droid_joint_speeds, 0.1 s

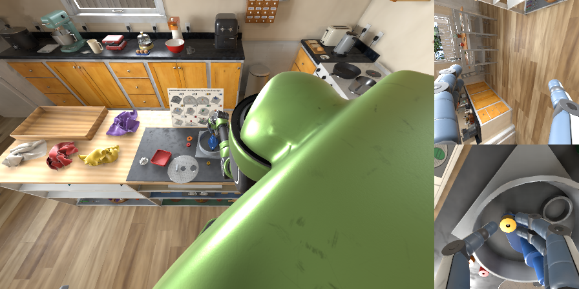R joints 46 17 74 26 -60 137, 493 -585 73, 0 0 -100, -99 17 0, 26, tips 0 -22 145, 12 21 146, -12 21 146. L joints 30 -18 140 0 -107 0, 408 408 267, 71 41 -57, -49 -28 -82, 126, tips 0 75 145, 12 -74 147, -12 -74 147. Torso joints 768. Base. Head -54 56. Camera 74 -58 922, 33 -45 -83, -81 -59 0

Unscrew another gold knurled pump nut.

[0.00, -0.01, 0.02, 0.00, -0.01, 0.01, 0.79, 0.000, 0.000, 0.000, 0.000, 0.000, 0.000, 0.000, 0.000, 0.000, 0.01, 0.00, 0.00, 0.01, 0.00, -0.01, 0.00, 0.000, 0.000, 0.000, 0.000, 0.000, 0.000, 0.000, 0.000, 0.000, 0.000, 0.000, 0.000, 0.00, 0.00, 0.00]
